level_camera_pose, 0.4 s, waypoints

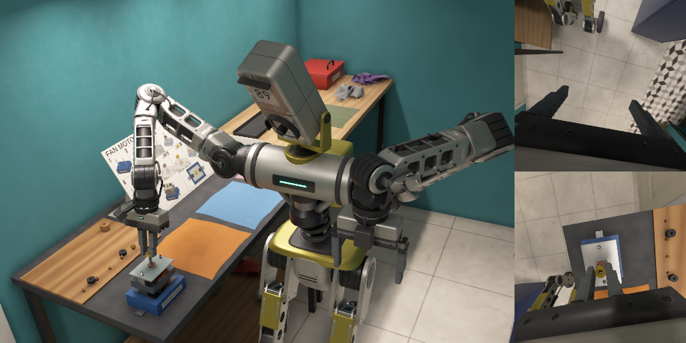R -348 811 1090, -8 98 -19, -91 1 42, 19. L 171 635 763, 0 100 0, 89 0 -46, 110. Base. Camera 970, -3 47 88, 100 7 0
R413703523492598481409501542019 L543659441500600500589500454110 B500500500

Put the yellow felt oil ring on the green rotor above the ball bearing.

R413703522491598481409500542018
